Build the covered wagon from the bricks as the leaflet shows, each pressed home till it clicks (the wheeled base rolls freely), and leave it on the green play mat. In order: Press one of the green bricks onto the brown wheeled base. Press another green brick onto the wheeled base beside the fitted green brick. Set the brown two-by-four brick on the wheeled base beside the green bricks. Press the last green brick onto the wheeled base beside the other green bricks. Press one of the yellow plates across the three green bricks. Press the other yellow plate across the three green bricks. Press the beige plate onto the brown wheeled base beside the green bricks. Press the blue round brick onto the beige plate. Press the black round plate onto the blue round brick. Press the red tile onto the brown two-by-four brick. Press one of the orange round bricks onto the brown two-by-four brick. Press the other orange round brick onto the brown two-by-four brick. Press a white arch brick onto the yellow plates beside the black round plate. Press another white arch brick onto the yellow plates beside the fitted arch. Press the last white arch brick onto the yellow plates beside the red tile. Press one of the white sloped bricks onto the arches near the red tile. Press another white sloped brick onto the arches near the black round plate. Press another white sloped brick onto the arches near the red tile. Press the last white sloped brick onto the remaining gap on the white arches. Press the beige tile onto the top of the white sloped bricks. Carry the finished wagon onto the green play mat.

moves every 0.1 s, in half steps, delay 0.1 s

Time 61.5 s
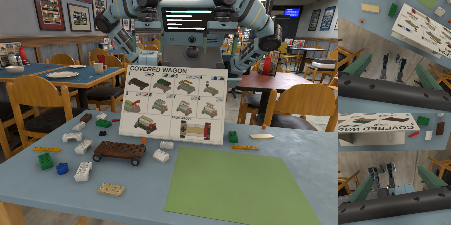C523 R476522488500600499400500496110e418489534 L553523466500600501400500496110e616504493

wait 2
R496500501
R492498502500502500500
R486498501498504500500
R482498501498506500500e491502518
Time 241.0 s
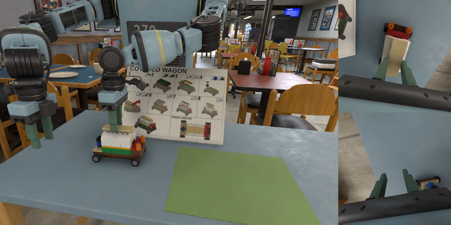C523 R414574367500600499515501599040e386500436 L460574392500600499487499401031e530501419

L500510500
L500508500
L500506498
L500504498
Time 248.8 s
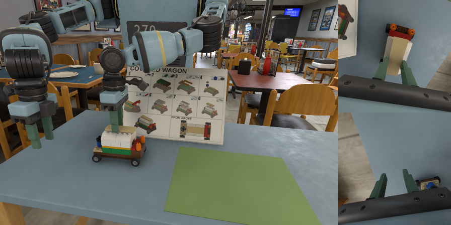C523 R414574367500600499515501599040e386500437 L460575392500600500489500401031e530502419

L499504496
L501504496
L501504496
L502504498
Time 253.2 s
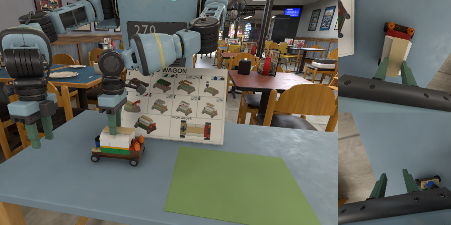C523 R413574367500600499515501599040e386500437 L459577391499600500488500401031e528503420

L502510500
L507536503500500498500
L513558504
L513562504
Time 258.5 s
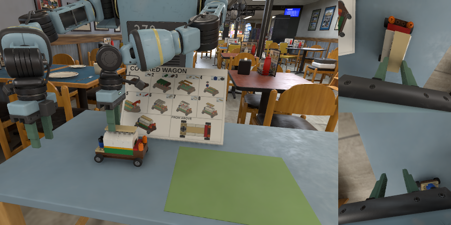C523 R413574367500600499515501599040e386500437 L459574391500600498488498401031e530501419

L505508503
L500510500
L500510500
L500506498
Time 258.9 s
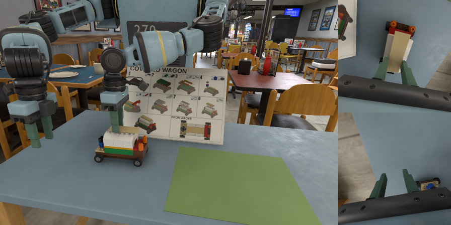C523 R413574367500600499515501599040e386500437 L460576392500600499488499401031e531501419

hold
L501504496
L501506494
L499506496
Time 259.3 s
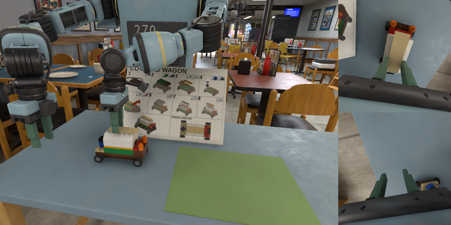C523 R413573367500600499515501599040e386500437 L460576392500600499488499401031e530501419

L500506500
L502512502
L502518502
L502532500
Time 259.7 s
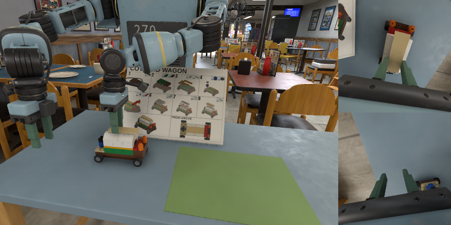C523 R413573367500600499515501599040e386500437 L460576391500600498488498401031e530501419

L502544500
L504544501
L506538501
hold
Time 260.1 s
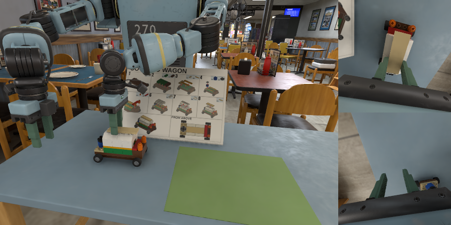C523 R414574367499600499515501599040e386500437 L460577391499600499488499401031e529502420

hold
hold
L506520501
L506504501500498498510
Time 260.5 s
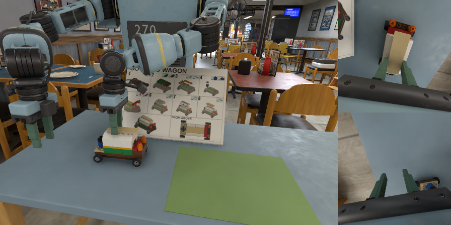C523 R414574367500600499515501599040e386500437 L460577391499600499488499401031e529502420

L504500501500498498509
hold
L500502502500500500500
L500498500
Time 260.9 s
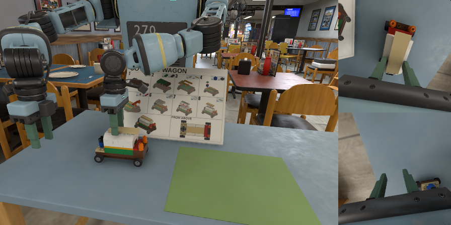C523 R413573367500600499515501599040e386500436 L460577392500600499489499401040e530502419

L500488500
L500480500
L500484500
hold
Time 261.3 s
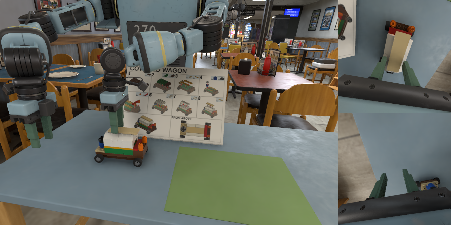C523 R413573367500600499515501599040e386500437 L460575391500600499489498401040e531501419

hold
L500502500500500500473
hold
hold
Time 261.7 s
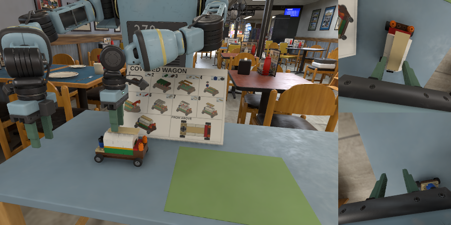C523 R413573367500600499515501599040e386500437 L460574391500600499489498401038e531500419

hold
hold
L500510500
L500522500
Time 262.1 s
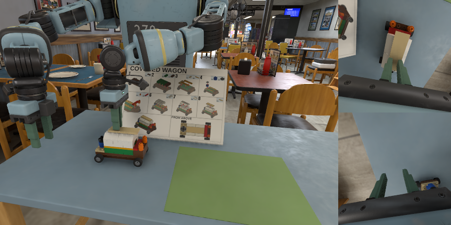C523 R413573367500600499515501599040e386500437 L460574391500600498489498401013e531500419

L500536500
L502552502
L506556501
hold
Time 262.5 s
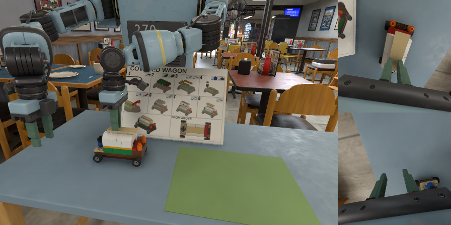C523 R414573368499600499515501599040e386500437 L459575391499600498489498401013e529501420

R499504494 L499504494500500500500
L499504494500500500500
hold
hold
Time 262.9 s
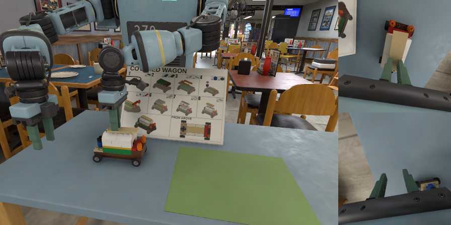C523 R413574367500600499515501599040e385500436 L459575391499600499489499401013e529501419

hold
hold
L505504505
L510500508
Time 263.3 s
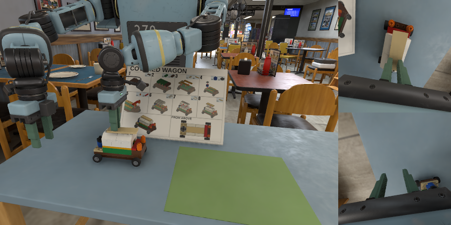C523 R413574367500600499515501599040e386500437 L459575391499600499489498401013e529501419

L507496507
L502492502500500500527
L500492500
hold
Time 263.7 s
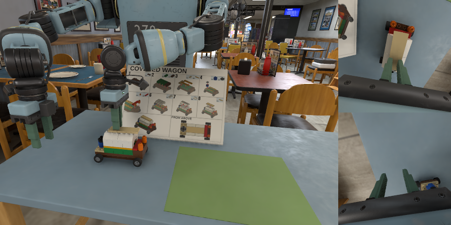C523 R414574367500600499515501599040e386500437 L460573392499600498489498401015e531500419

hold
hold
L500502500502502500500
L502504498504506497500
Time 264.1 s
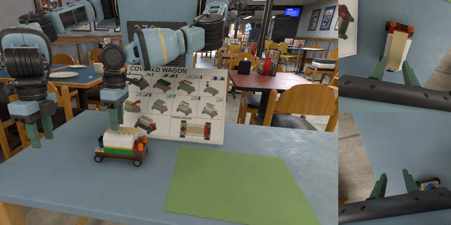C523 R413574367500600499515501599040e386500437 L460573392499600498489498401040e532500418

L501510496
L502514498
L502514500
L500510500
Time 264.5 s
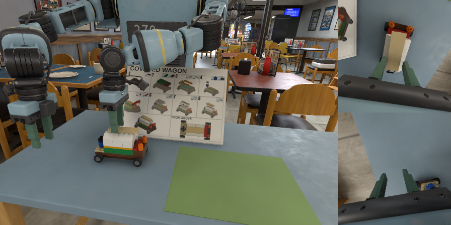C523 R413574367500600499515501599040e386500437 L461575391500600500486500401040e530501419

hold
hold
L500500500500500500460
hold
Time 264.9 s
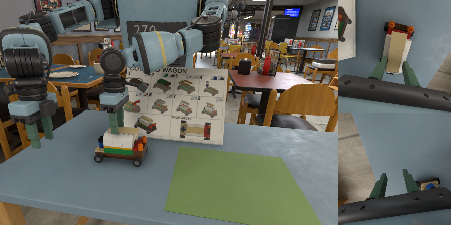C523 R413574367500600499515501599040e386500437 L460576391500600500486500401040e530501419

hold
hold
hold
L500494500
L500486500
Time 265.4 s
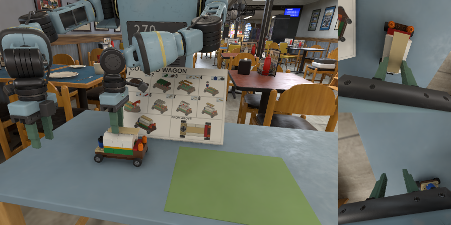C523 R413574367500600499515501599040e386500437 L460575391500600500486500401031e530501419

hold
hold
hold
hold
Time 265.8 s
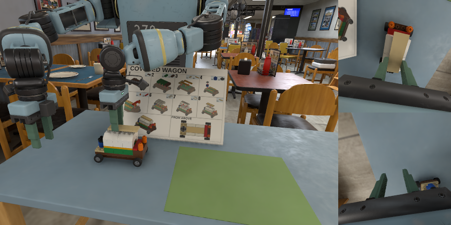C523 R413574367500600499515501599040e386500437 L461574391500600500486500401031e530500419

L507504503
L511508504
L509510502
L502510502
L500506500
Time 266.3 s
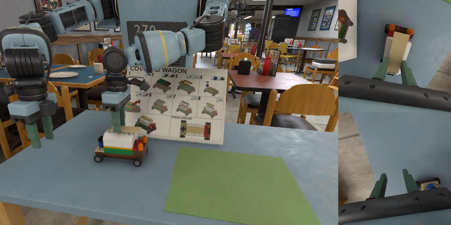C523 R414574367500600499515501599040e386500437 L462575392500600500486500401031e532501419

L500504498
L499504496
hold
hold
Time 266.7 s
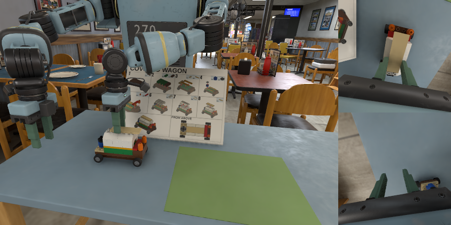C523 R414574367500600499515501599040e386500437 L462576391500600500486500401031e532501419

L502506500500498500500
L502510500
L502518500
L502532500
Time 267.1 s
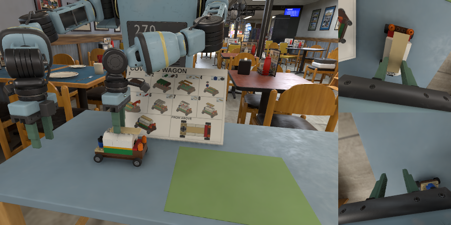C523 R413574367500600499515501599040e386500437 L462576391500600500486500401031e532501419

L502542500
L504544499
hold
hold
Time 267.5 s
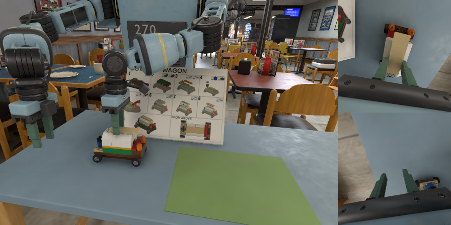C523 R414574368499600499515501599040e386500437 L461577391499600500487499401031e530502420

hold
L510518498
L510504498502500498510
L506500499500500498509
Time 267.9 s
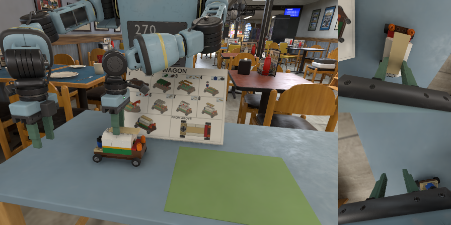C523 R414574368500600499515501599040e386501437 L461577391499600500487499401031e531502419

hold
L500502498500500500500
L498498500
L500488500
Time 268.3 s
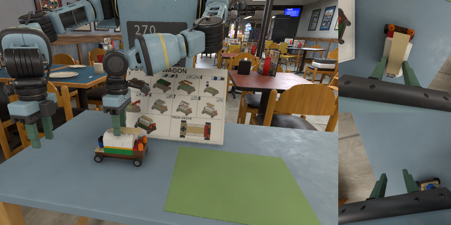C523 R413574367500600499515501599040e386500437 L462577391500600500487500401040e532502419

L500478500500500500473
L500482500
hold
hold
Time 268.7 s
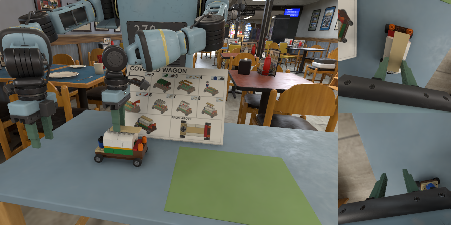C523 R413574367500600499515501599040e386500437 L462574391500600500487500401031e532500418

hold
L500510500
L500522500
L500536500
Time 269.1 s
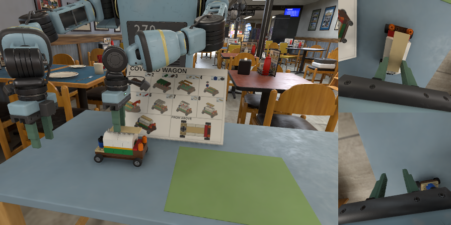C523 R413574367500600499515501599040e386500437 L462575391500600500487500401031e532501419

L500544500
L504546499
L504536501
hold
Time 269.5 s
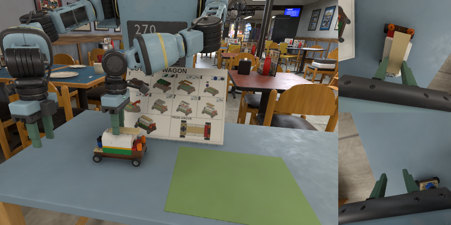C523 R414574368499600499515501599040e386500437 L461577391499600500486499401031e530502420

hold
L508546500
L508554500
L510556500
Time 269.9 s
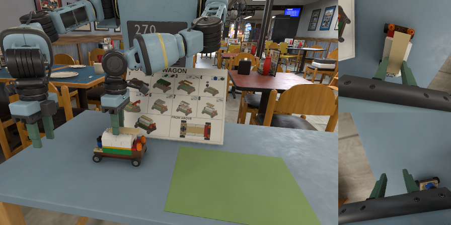C523 R414574368499600499515501599040e386500437 L461577391499600500486500401031e530502420

hold
hold
hold
L510560500
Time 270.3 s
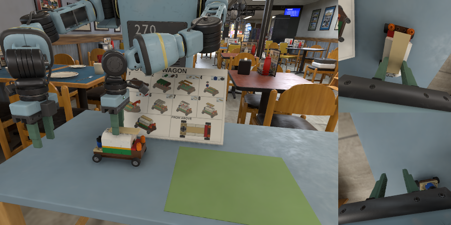C523 R414574368499600499515501599040e386501437 L461577391499600500486500401031e530502420

L510562500
L512564500
R499506494 L499504494500500500500
hold
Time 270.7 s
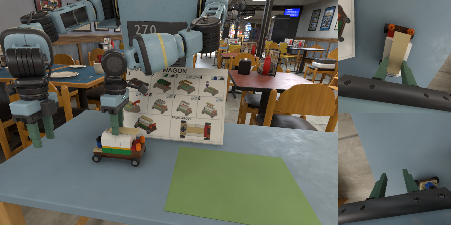C523 R414574368500600499515501599040e386501437 L461577391499600500486500401031e530502420

L495504495500500500500
hold
R501502504
hold
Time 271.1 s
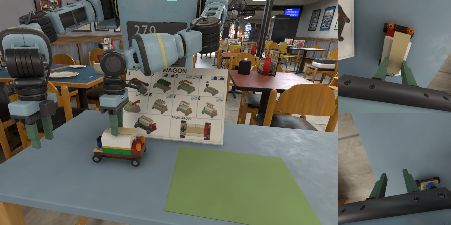C523 R413574367499600499515501599040e385501437 L460577391499600500486500401031e530502420

L502508500
L508530500
L515556503500500498500
L515562503
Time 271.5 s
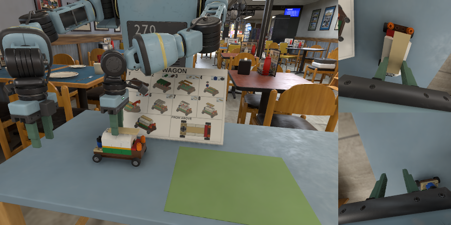C523 R414573367499600499515501599040e386500437 L461577391499600500486500401031e530502420

L513564504
hold
L499504494500500500500
hold
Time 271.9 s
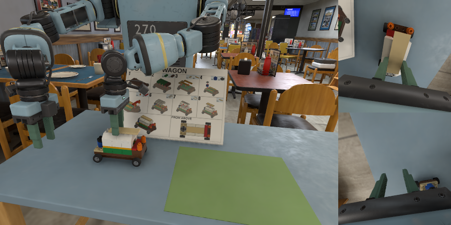C523 R414575368500600500515501599040e386501437 L461577391499600501486501401031e530502420

hold
hold
hold
hold
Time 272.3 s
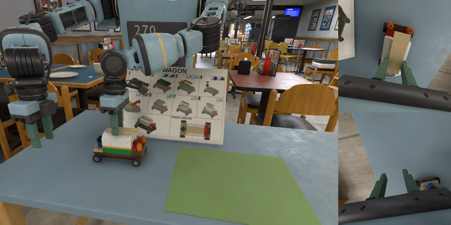C523 R413574367499600499515501599040e385500437 L461577390499600501486501401031e530502420

L506502501
L511498504
L509492504
L505488503502500500510
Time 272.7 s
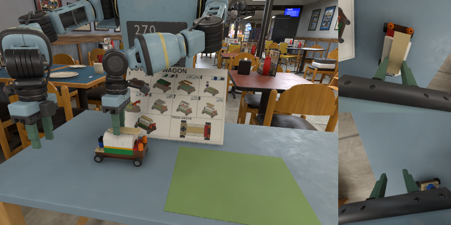C523 R414574367499600499515501599040e385500437 L462576391499600500486500401031e532501419

L500494502
hold
hold
L500502500500500500500
L495502497
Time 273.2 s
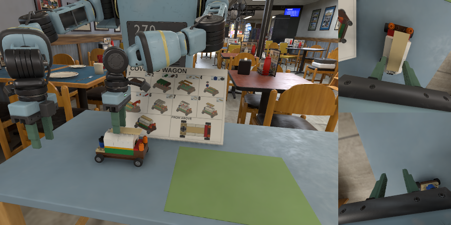C523 R413574367500600499515501599040e386500437 L462575391499600501486500401041e532501419

L493502493498500498500
L495502495
L498502498
L500504500
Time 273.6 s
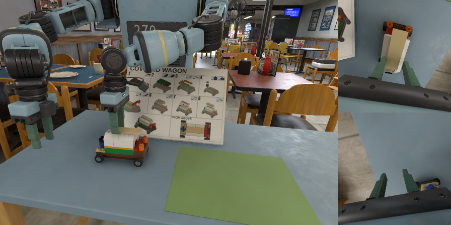C523 R413574367500600499515501599040e386500437 L461575390500600499486499401041e530501419

L500506500
L500506500
L500504500
hold
